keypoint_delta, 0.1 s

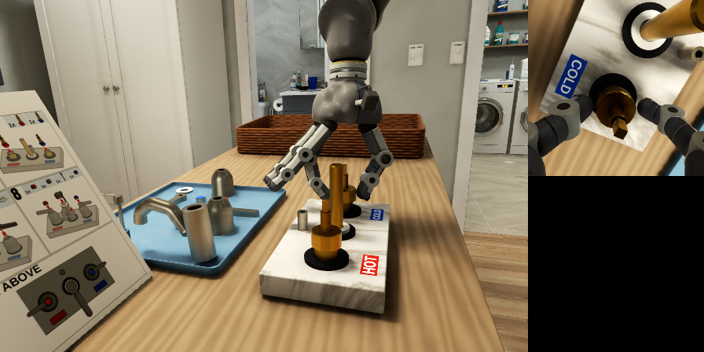R 126 200 596, -6 98 -17, -99 -8 -9, 44, tips 0 -35 175, 30 122 160, 0 32 178, -30 123 159. Base. Camera 1117, -1 28 96, 100 5 0

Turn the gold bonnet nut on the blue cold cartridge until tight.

R500500500490499499510501501t500504501i500503497m500494500r500502498 B500500500
